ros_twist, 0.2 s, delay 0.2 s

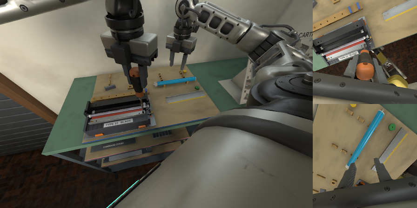R 402 -402 148, 0 0 -100, -94 -34 0, 45. L 327 -151 222, 0 -1 -100, -86 -50 1, 33. Base. Head -38 51. Camera 100 -46 419, 50 -38 -78, -61 -79 0

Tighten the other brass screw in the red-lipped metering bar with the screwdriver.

right_twist: {linear: {x: 0.000, y: 0.000, z: 0.000}, angular: {x: 0.00, y: 0.00, z: 0.00}}
right_gripper: {position: 0.045}
left_twist: {linear: {x: -0.004, y: 0.002, z: 0.012}, angular: {x: 0.00, y: -0.02, z: 1.65}}
left_gripper: {position: 0.000}
cmd_vel: {linear: {x: 0.000, y: 0.000}, angular: {z: 0.00}}
head: {pan: 0.00, tilt: 0.00}
